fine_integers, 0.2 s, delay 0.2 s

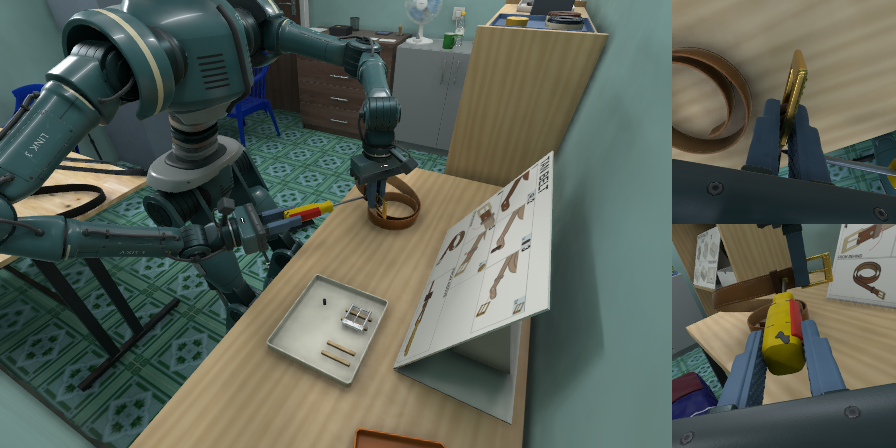R 340 -154 121, 67 74 0, 74 -67 -2, 28. L 490 -31 120, 1 3 -100, -68 -73 -2, 8. Base. Camera 650 -655 568, -30 72 -63, 92 38 -1
33980,-15411,12093,-17352,-7493,-17165,2761,48964,-3065,11958,-29011,11377,70,835,0,0,0

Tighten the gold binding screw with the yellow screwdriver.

33056,-16420,12160,-17167,-9105,-18342,5,48692,-3354,12002,-29096,11353,150,24,1,4,0
